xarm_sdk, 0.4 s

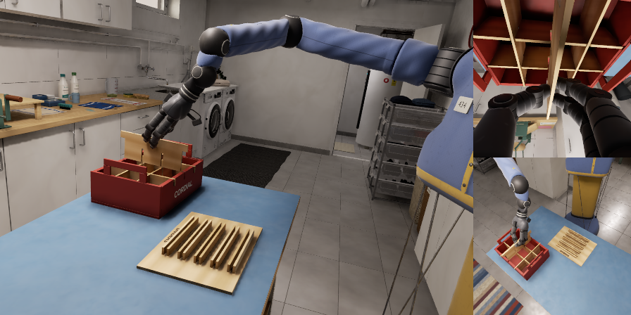R 980 -296 1045, 55 -14 -83, 35 93 7, 0, tips 0 -12 176, 15 9 178, -15 9 178. Camera 847 784 1330, -12 -95 -29, -99 10 10
arm.set_servo_cartesian([980.2, -295.9, 1045.0, 175.2, 34.1, 156.8])
arm.set_gripper_position(0)
arm.move_thumb(0.0, -12.4, 176.1)
arm.move_index(15.2, 9.0, 178.0)
arm.move_middle(-15.2, 9.1, 177.7)

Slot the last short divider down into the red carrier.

arm.set_servo_cartesian([980.4, -295.5, 1022.9, 175.2, 34.1, 156.9])
arm.move_thumb(0.0, 8.0, 165.9)
arm.move_index(15.2, -10.0, 169.0)
arm.move_middle(-15.2, -4.9, 171.6)
